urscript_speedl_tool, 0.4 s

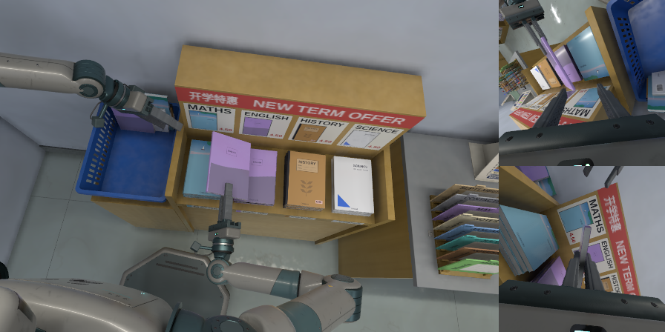R 12 967 271, 5 3 100, 46 -89 0, 12. L -168 857 434, 62 79 -4, -73 59 36, 70. Base. Camera 1248, 8 94 34, 100 -9 0

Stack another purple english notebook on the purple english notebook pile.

speedl(in_tool([-0.204, -0.017, 0.050, 0.38, -0.15, -0.87]), a=5) # right
rq_move(254) # right
speedl(in_tool([-0.045, 0.228, -0.043, 0.01, 0.37, 0.87]), a=5) # left
rq_move(164) # left
set_base([0.000, 0.000, 0.000])
